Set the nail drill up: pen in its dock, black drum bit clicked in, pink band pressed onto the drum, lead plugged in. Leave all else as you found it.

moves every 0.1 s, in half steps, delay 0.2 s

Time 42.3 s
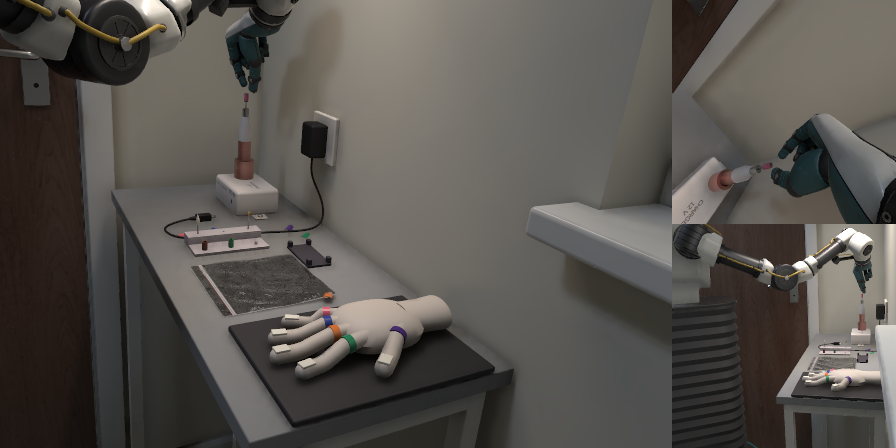C520 R462532514503595530438478575005t515532624i515561625m506543574r490540566l479539559e431513424

hold
hold
R496496498502500500500
hold
R498498498t505502500i500504501m500500501
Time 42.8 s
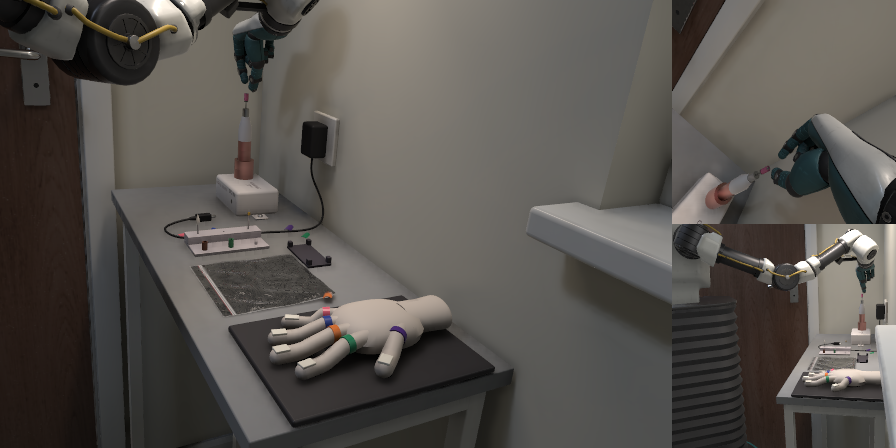C520 R462531515495594532442471576005t515532624i515561625m506543574r490540566l479539559e432513423

Rt528513497i499524502m499500514r500499505l500500502
Rt545531484i501552493m497529546r498509535l500500514
Rt543546469i509569476m496582543r493551553l492522540
Rt519552458i510554472m498601512r492596529l482564536
Rt495543463i509525482m501573485r495587499l478579508
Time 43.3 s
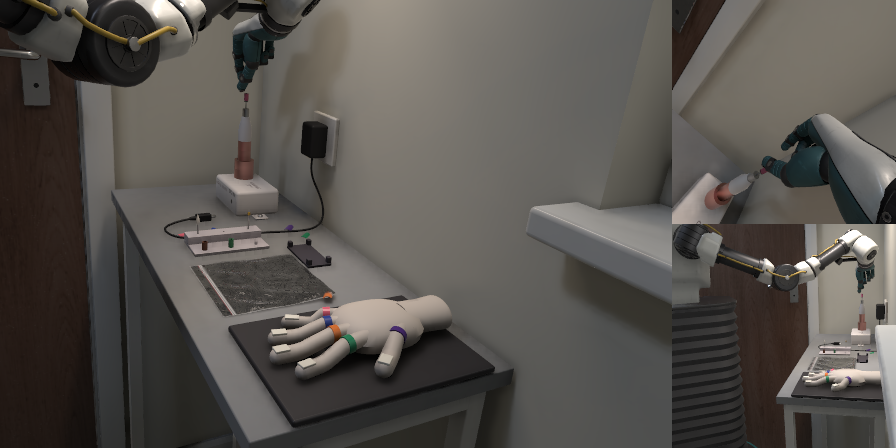C520 R462531515495594533443470576011t553552616i516601624m504557611r490542591l479538570e432513423

Rt490524479i504507494m502529483r500547482l488558485
Rt495508493i502494505m501505495l498519489
Rt499496506i499459519m500476514r501493505l501504497
Rt498482517i496416503m501421512r503446517l503479513
Rt487472523i495414461m501399472r506406490l512436508
